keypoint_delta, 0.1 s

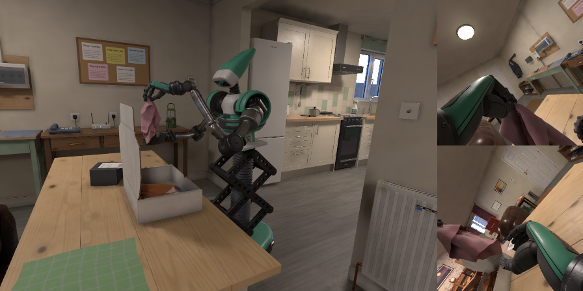R -353 237 1295, 19 -10 -98, -98 2 -19, 42, tips 15 18 124, 21 75 125, 4 75 125, -12 76 122, -27 78 109. L -338 35 1187, -69 71 14, 70 70 -14, 0, tips 13 -41 124, 22 -50 125, 3 -48 126, -13 -47 122, -27 -49 110. Base. Camera 1205, 1 21 98, 100 -3 0

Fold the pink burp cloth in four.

R491508491507493506517493502t500500500i500499500m500500500r500500500l500500500 L498500492503499514503499516t507463479i496522489m502512493r500500500l500499500 B500500500
